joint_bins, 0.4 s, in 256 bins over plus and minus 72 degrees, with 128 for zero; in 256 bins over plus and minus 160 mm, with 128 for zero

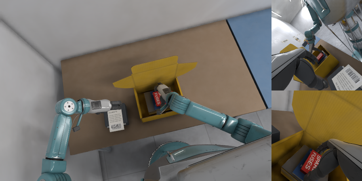R joints 22 3 -54 91 -6 -69 59, 421 47 95, 0 21 -98, 100 4 1, 81, tips 15 -3 125, 21 92 126, 4 92 126. L joints 24 60 -28 96 107 -73 -81, 387 290 212, 9 -19 -98, 2 98 -18, 70, tips 15 -5 124, 21 -89 126, 4 -90 125. Torso joints 488. Base. Camera 131 133 1096, 34 2 -94, -22 -97 -10

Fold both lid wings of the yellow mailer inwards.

133 133 129 144 137 117 121 249 128 125 127 128 133 128 128 134 128 176 92 110 62 116 82 85 84 129 104 124 127 144 127 128 138 127 128 128 128 128
